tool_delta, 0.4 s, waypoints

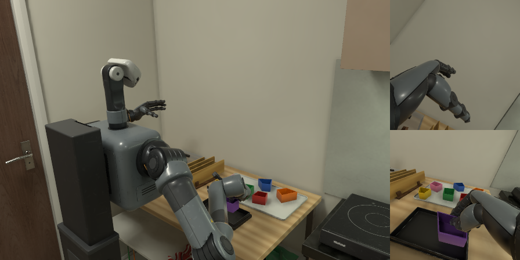R 135 700 1185, -28 87 41, 73 -9 68, 0, tips 16 40 123, 24 53 125, 6 53 124, -13 42 57. L -198 407 1603, 97 8 -23, -25 32 -92, 96, tips 17 13 122, 29 -106 123, 6 -107 125, -18 -107 121. Base. Camera 795, -1 31 95, 100 3 0

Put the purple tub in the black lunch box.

R484483512501501501501t505533482i498480491m500484490r500499500 L500499500500500500500 B500500500
